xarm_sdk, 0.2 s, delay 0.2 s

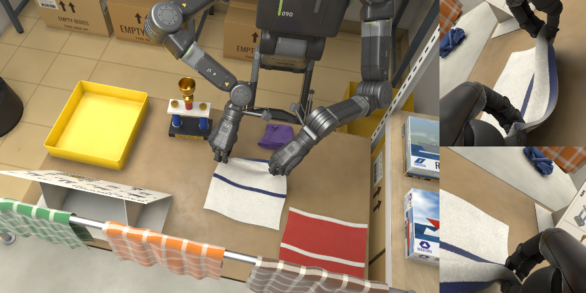R 500 -177 77, 7 -1 -100, 93 -35 7, 0, tips 17 41 122, 24 58 125, 5 55 124, -10 43 56, -22 42 51. L 517 0 75, 6 -1 -100, -64 77 -5, 0, tips 20 -43 122, 25 -59 126, 9 -56 125, -10 -43 56, -22 -42 51. Base. Camera 1158 -102 1173, -53 -8 -84, -16 99 1
right.set_servo_cartesian([500.4, -177.4, 76.9, 176.0, -1.1, 69.6])
right.set_gripper_position(2)
right.move_thumb(16.9, 41.4, 121.9)
right.move_index(23.5, 58.5, 125.3)
right.move_middle(4.6, 54.9, 124.1)
right.move_ring(-10.0, 43.4, 55.7)
right.move_little(-21.9, 41.9, 50.6)
left.set_servo_cartesian([517.4, 0.2, 74.8, -177.3, 2.0, -140.3])
left.set_gripper_position(0)
left.move_thumb(19.5, -42.9, 121.6)
left.move_index(25.1, -59.3, 125.8)
left.move_middle(8.7, -55.8, 124.7)
left.move_ring(-9.8, -42.8, 55.7)
left.move_little(-22.0, -42.0, 50.9)
base.move(0.0, 0.0, 0.0)

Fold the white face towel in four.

right.set_servo_cartesian([518.7, -180.3, 75.3, 176.1, -1.0, 69.6])
right.set_gripper_position(0)
right.move_thumb(18.8, 65.6, 110.2)
right.move_index(20.6, 41.5, 118.2)
right.move_middle(5.2, 42.5, 117.5)
right.move_ring(-10.2, 43.0, 55.6)
right.move_little(-21.3, 41.1, 51.3)
left.set_servo_cartesian([517.0, -1.3, 75.8, -177.3, 2.0, -140.3])
left.move_thumb(18.7, -65.9, 110.3)
left.move_index(20.7, -41.9, 118.3)
left.move_middle(5.5, -42.1, 116.8)
left.move_ring(-9.9, -42.2, 56.2)
left.move_little(-21.7, -41.7, 51.3)
base.move(-0.2, 0.1, 0.0)
